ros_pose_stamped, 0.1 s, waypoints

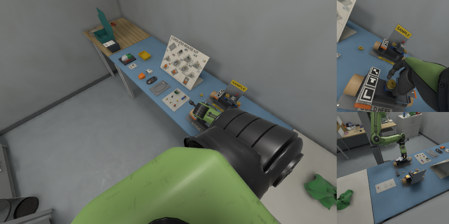R 250 -428 134, 0 -2 -100, -8 -100 2, 6, tips -2 33 124, 30 63 125, 7 45 70, -10 42 62. Base. Camera 105 -36 809, 40 -26 -88, -54 -84 0
pose: {position: {x: 0.2499, y: -0.4282, z: 0.1337}, orientation: {x: 0.999, y: -0.039, z: -0.002, w: 0.012}}
gripper: {position: 0.0058}
thumb: {thumb_x: -0.0018, thumb_y: 0.0330, thumb_z: 0.1240}
index: {index_x: 0.0303, index_y: 0.0630, index_z: 0.1254}
middle: {middle_x: 0.0066, middle_y: 0.0447, middle_z: 0.0699}
ring: {ring_x: -0.0101, ring_y: 0.0422, ring_z: 0.0624}
base: {forward: 0.0000, left: 0.0000, turn_left: 0.000}

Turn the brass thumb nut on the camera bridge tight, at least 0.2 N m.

pose: {position: {x: 0.2499, y: -0.4278, z: 0.1342}, orientation: {x: 0.999, y: -0.039, z: -0.002, w: 0.011}}
gripper: {position: 0.0000}
thumb: {thumb_x: 0.0115, thumb_y: 0.0497, thumb_z: 0.1221}
index: {index_x: 0.0228, index_y: 0.0464, index_z: 0.1213}
middle: {middle_x: 0.0066, middle_y: 0.0447, middle_z: 0.0691}
ring: {ring_x: -0.0101, ring_y: 0.0422, ring_z: 0.0616}
